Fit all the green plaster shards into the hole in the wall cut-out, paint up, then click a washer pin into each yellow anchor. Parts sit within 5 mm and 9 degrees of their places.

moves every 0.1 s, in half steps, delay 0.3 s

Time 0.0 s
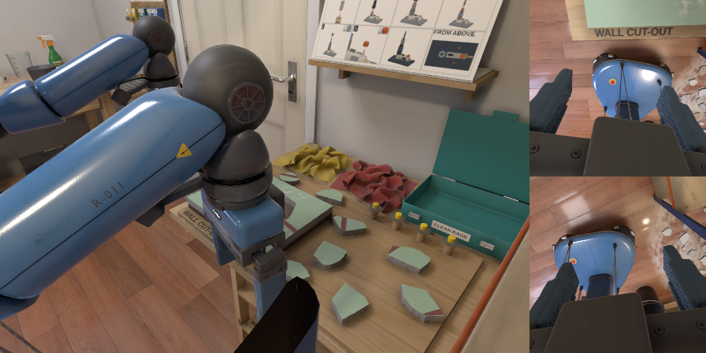C531 R495581316500600500551500414094e428548279 L451581411500600500552500414094e383545376

hold
B501500501
B505500504
B510500508
B514499512
B519499516
L503502502 B523500520
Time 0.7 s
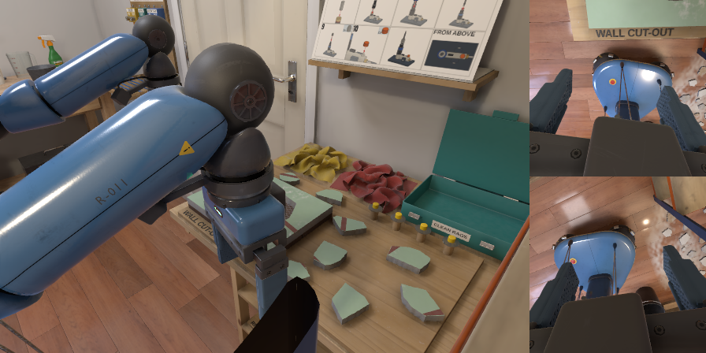C531 R496581317501600500552500415094e429548280 L451581412500600500552500415094e383545377

B526500522
B529499525
B531499527
B533500529
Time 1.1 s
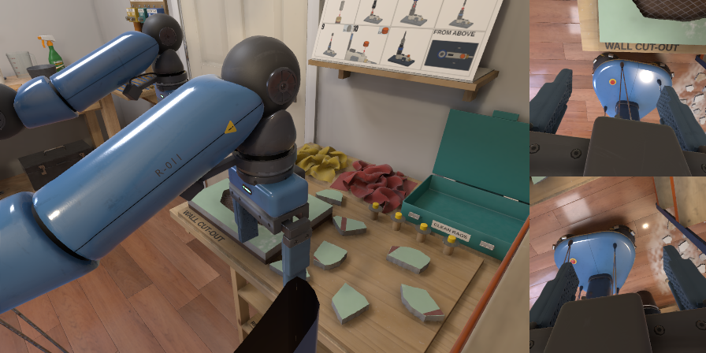C531 R503581329500600500557500418094e437548287 L453581421500600500557500418094e387545381

B534500529
B535499530
B535499530
B534500530
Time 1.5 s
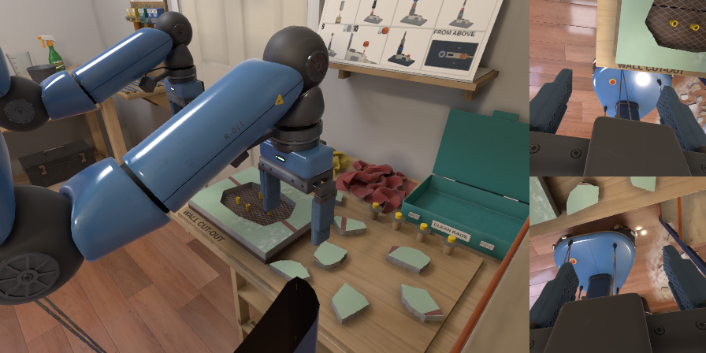C531 R513581348500600500563500423094e450548300 L455581435500600500564500423094e392545390

B533500528
B531500526
B528499524
B525499522
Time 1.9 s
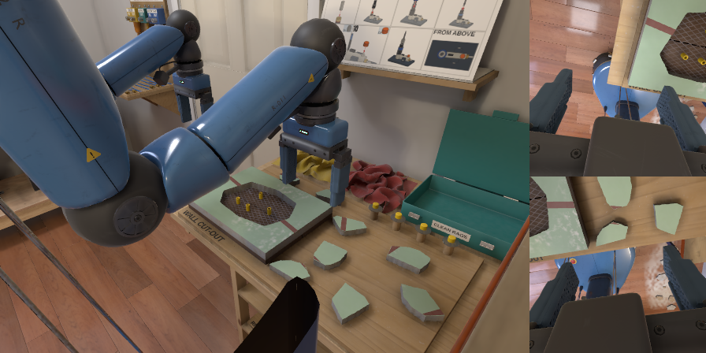C531 R522581370500600500570500429094e464548316 L457581451500600500571500429094e397545400

B522499519
B518500515
B513500511
B508500508
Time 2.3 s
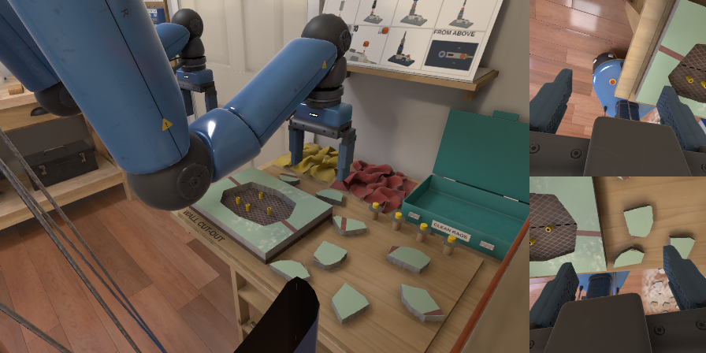C531 R527581387500600500575500434094e474548330 L456581464500600500576500435094e401545409

B504500504
hold
hold
hold
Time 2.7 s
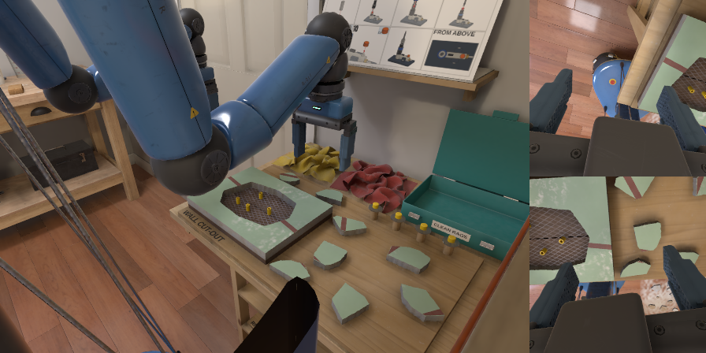C531 R529581395500600500577500437094e478548338 L456581470500600500578500437094e403545414

hold
hold
hold
hold
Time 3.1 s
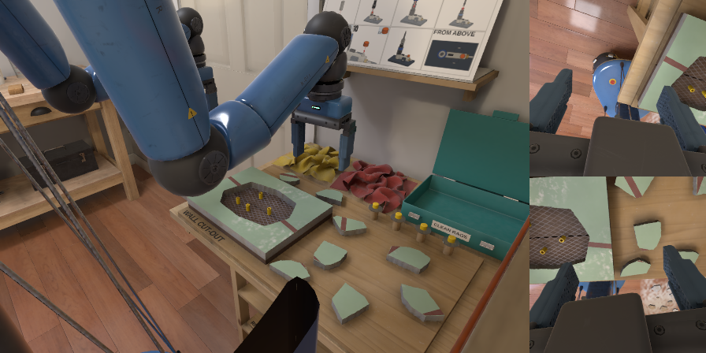C531 R529581394500600500577500437094e478548338 L455581469500600500578500437094e403545414

R499498498
hold
hold
R500506500 L500506500
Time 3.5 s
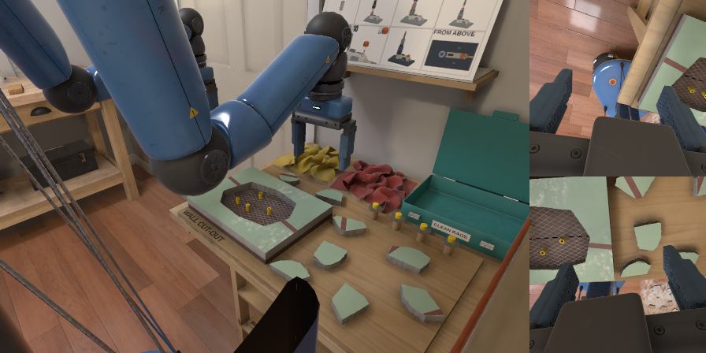C531 R529581395500600500577500437094e478548338 L455581470500600500578500437094e403545414

R500520500e500518500 L500518500e500518500
R500534500e500536500 L500534500e500536500
R500544500e500544500 L500546500e500544500
R501548502e499542498 L500550500e499542498
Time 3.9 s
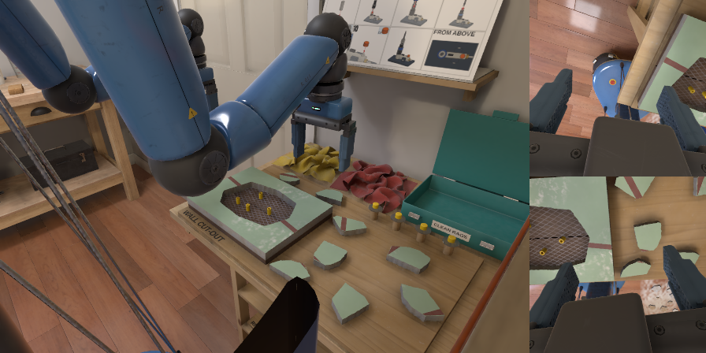C531 R529582395500600500577500437094e478548338 L455582469500600500578500437094e403545414

R500546500e499540498 L500546500e499542498
R499540498e499540498 L500540500e500540500
R499538498e500540500 L500536500e500540500
R500538500e500540500 L500536500e500540500
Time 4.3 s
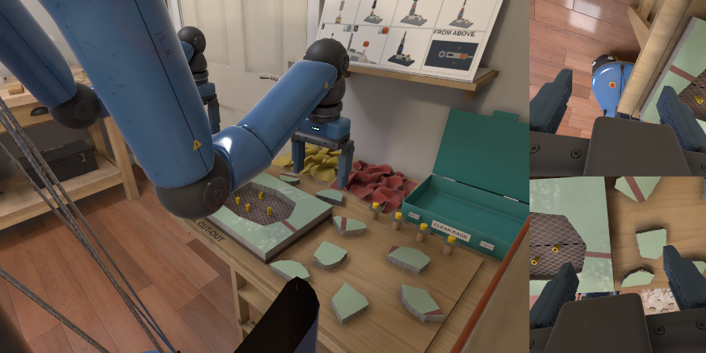C531 R529593395500600500577500437094e478557338 L455593469500600500578500437094e402554413

R500534500e501540502 L500534500e500540500
R500524500e502538503 L500524500e502538503
L500510500
R500500500
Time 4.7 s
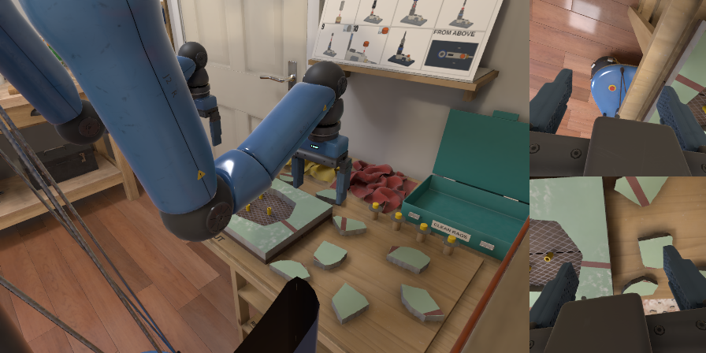C531 R529602395500600500577500437094e478566337 L455601469500600500578500437094e402562413

hold
hold
hold
R512502493500502500500 L489502495
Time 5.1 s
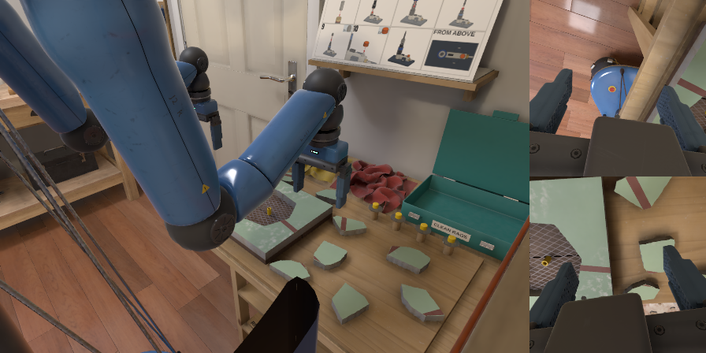C531 R529603395500600500577500437094e478571338 L456603470500600500578500437094e403567414

R529502486500506500500 L475504493
R554508473500510500500 L455506489
R577518459500514500493 L434508481
R594528449500518500500 L420512475
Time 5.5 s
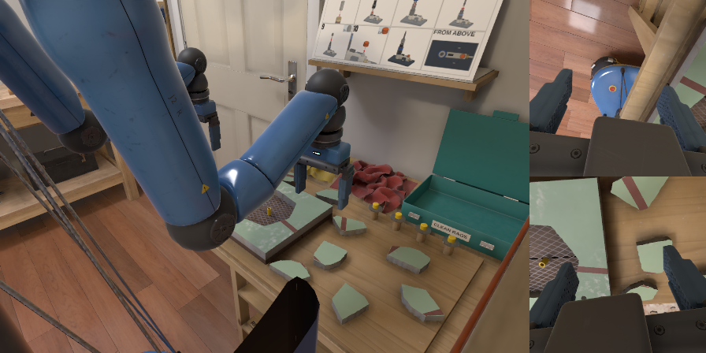C531 R531604394500600500577500436094e478570338 L454604469500600500578500437094e402568413

R603534445500520500489 L410514472
R606540445499522498500 L415512475
R601540449499520498500 L427510479
R584538456499516498500 L448508486
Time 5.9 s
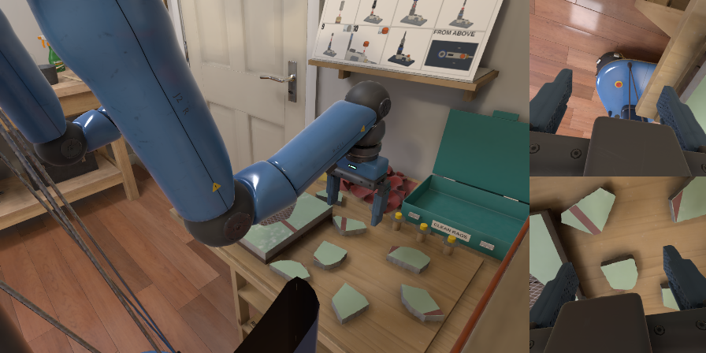C531 R549609384500600500568501427094e485569338 L438606464500600500578500437094e393571406

R564534466500512497500 L470504492
R537524480500508497500 L488502497
R517514493
hold
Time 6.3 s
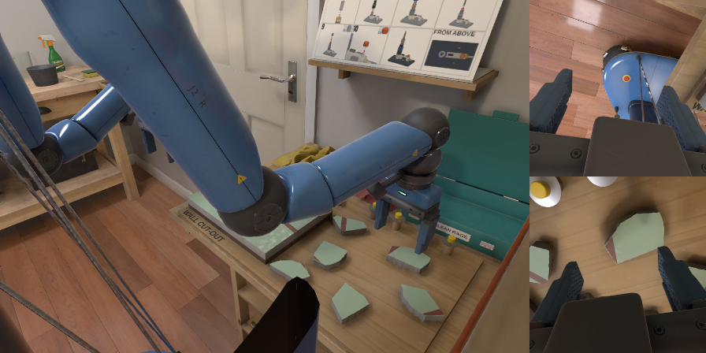C531 R569617374500600500558500418083e496566339 L424608460500600500578500437094e384573396

L498500501
hold
hold
R500506500
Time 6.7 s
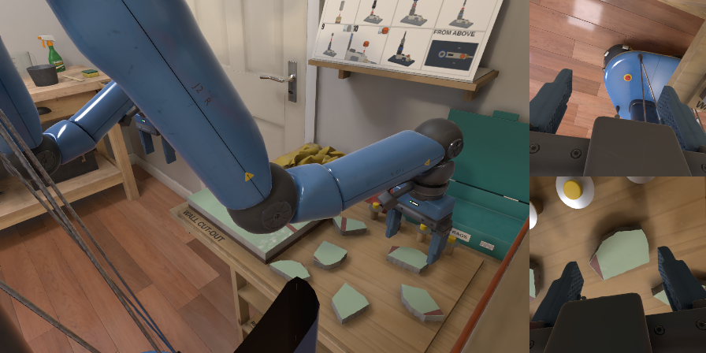C531 R573620372500600500556500417083e499565339 L423608460500600500578500437094e384573395

R499514498
R499522498
R502526499
R502522499
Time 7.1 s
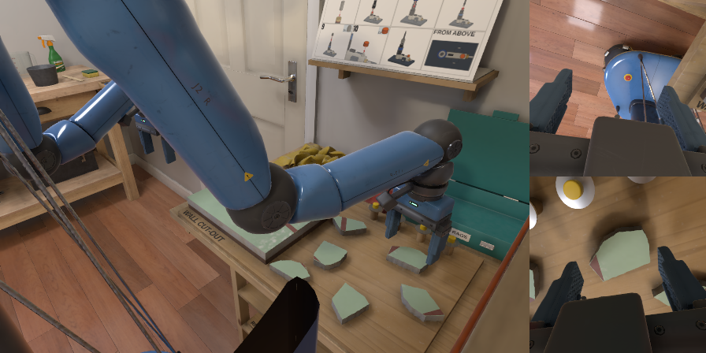C531 R572621372501600500556500417083e499565339 L423608460500600500578500437094e384573395

R500514500500500500482
hold
R500502500
hold
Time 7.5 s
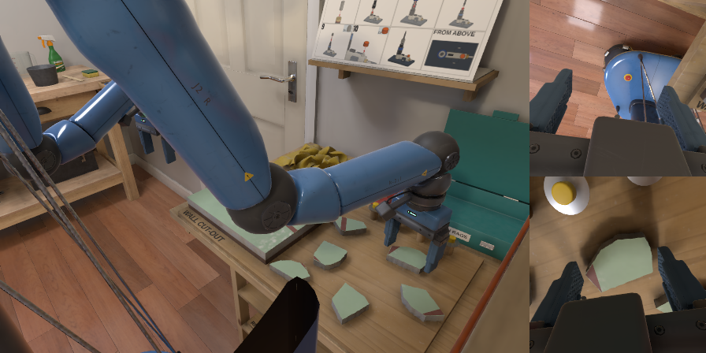C531 R573626372500600500556500417083e499565339 L423608460500600500578500437094e384573395

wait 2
R500498500
R500488500500500500490
R500474500
R497454500
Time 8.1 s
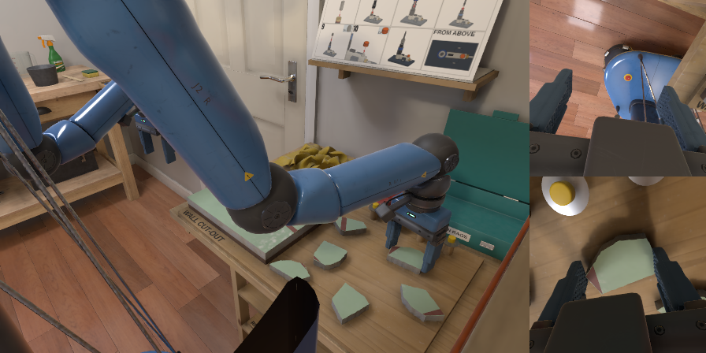C531 R573627372500600500556500417073e499564339 L423608460500600500578500437094e384573395

R492440503500496500500
R476450518500486500500
R455468533500472500500
R429484549500456500500
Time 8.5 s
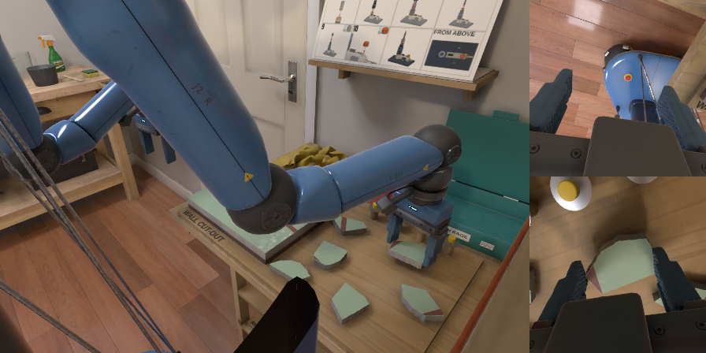C531 R572621372501600500556500417073e499565339 L423608460500600500578500437094e384573395

R410494563500444500500
R399500571498438501500
R395500574500436503500
R395500574501436502500
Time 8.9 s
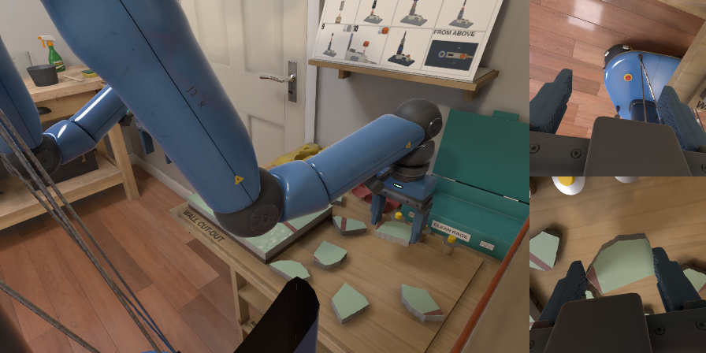C531 R563613379501600500572500431073e493567339 L423608460500600500578500437094e384573395

R397500573501436502500
R395500574501434502500
R397500575501434502500
R395500574501436502500
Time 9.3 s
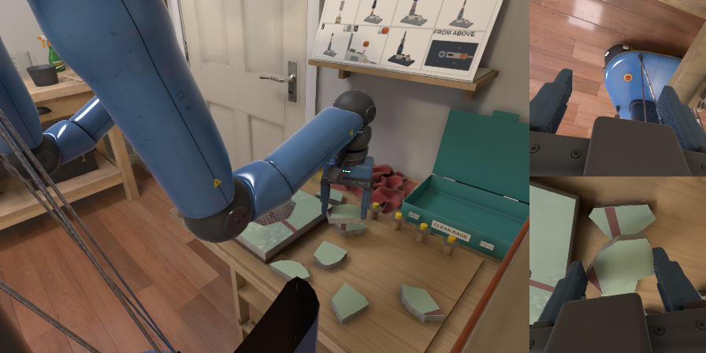C531 R540613395501600500596499473073e483569340 L423608460500600500578500437094e384573395

R400500570501438502500
R418506560500448500500
R437512546500462500500
R464514529501478502500
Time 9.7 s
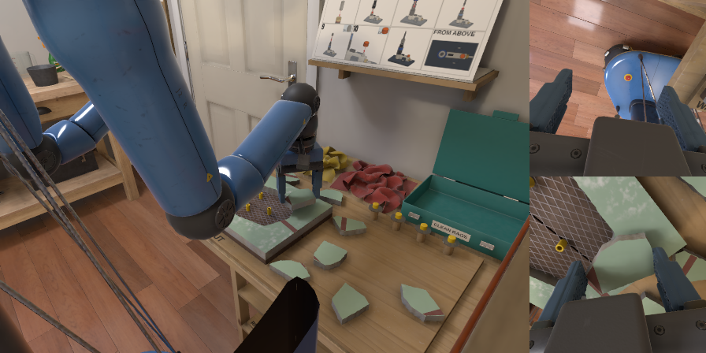C531 R517613411500600500597500523073e477570343 L423608460500600500578500437094e384573395

R487514512501490502500
R497508502
R500502500
hold
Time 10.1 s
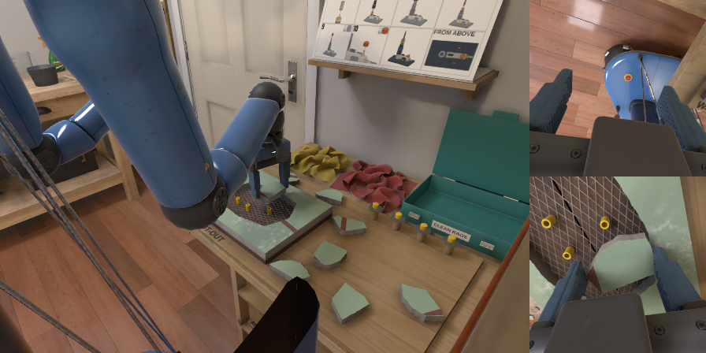C531 R502616422500600500586500551073e474569347 L423608460500600500578500437094e384573395

hold
hold
R500502500
R500504500
R500506500
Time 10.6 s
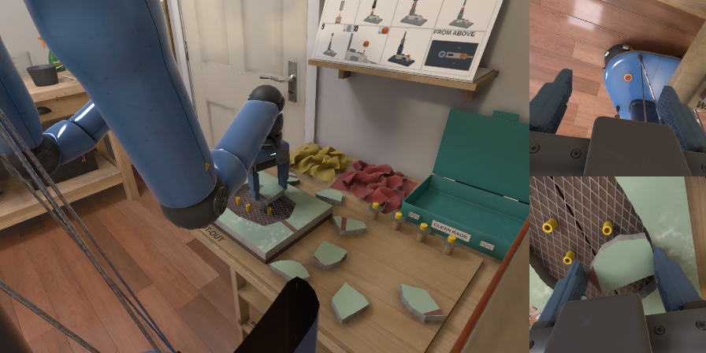C531 R502617422500600500585500552073e474569348 L423608460500600500578500437094e384573395

R500508500
R500510500500498500500
R500510500500496500500
R500496500500500500500
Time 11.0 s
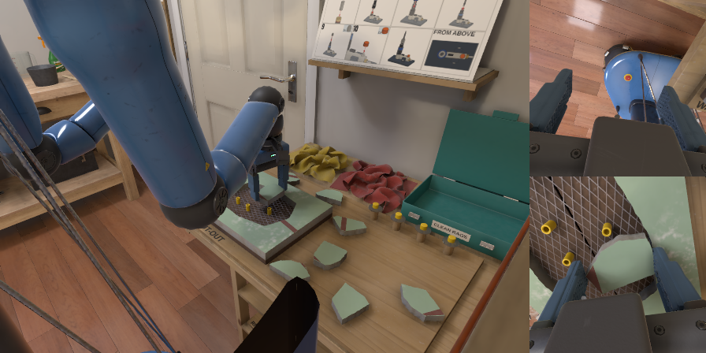C531 R502618422500600500585500552073e474569348 L423608460500600500578500437094e384573395

R499490498
R499496498500500500500
hold
hold
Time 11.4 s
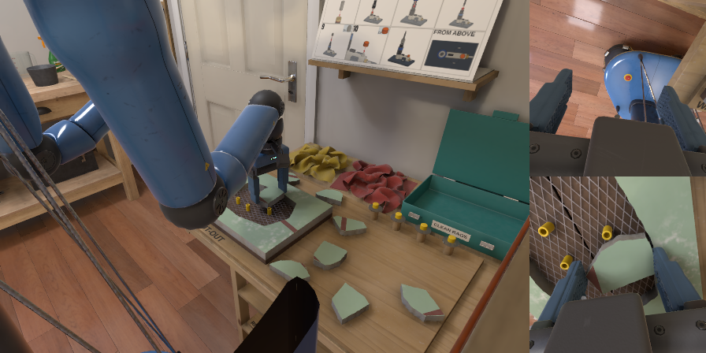C531 R502619422500600500585500553073e474569348 L423608460500600500578500437094e384573395

hold
R502500499500498500500
R502502499
R502504499
R502504499
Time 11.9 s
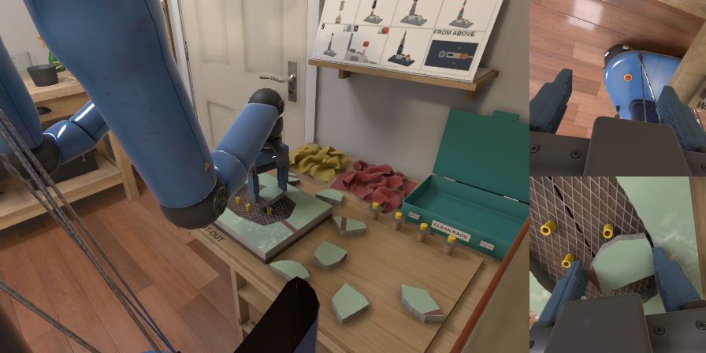C531 R502619422499600500585500553073e474569348 L423608460500600500578500437094e384573395

R500504497
R500504497
R502504499
R502504499
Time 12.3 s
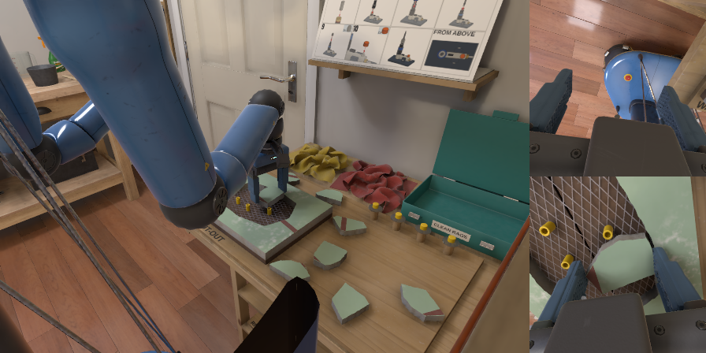C531 R502620422499600500584501554073e474569347 L423608460500600500578500437094e384573395

hold
R500502497
R500502497
R500504497
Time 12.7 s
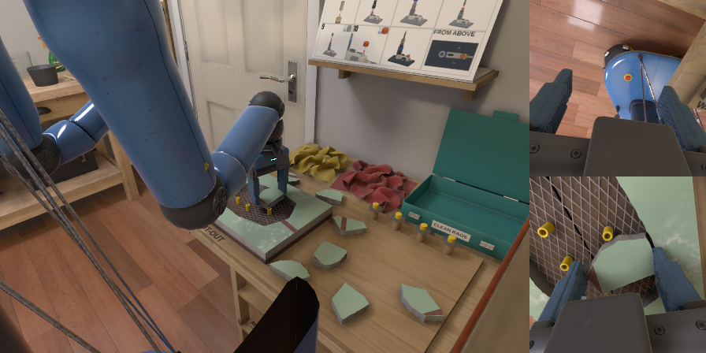C531 R502620422499600500584500553073e474569347 L423608460500600500578500437094e384573395

hold
R502502499
R502504499
hold
